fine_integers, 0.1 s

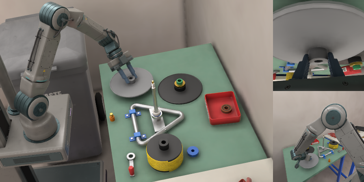R 476 220 58, 41 -53 -74, 79 62 0, 37. Camera 591 -1305 1379, -5 73 -68, 99 -5 -12
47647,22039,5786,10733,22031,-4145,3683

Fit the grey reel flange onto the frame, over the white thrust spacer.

48106,20928,10772,10840,21979,-4201,2667
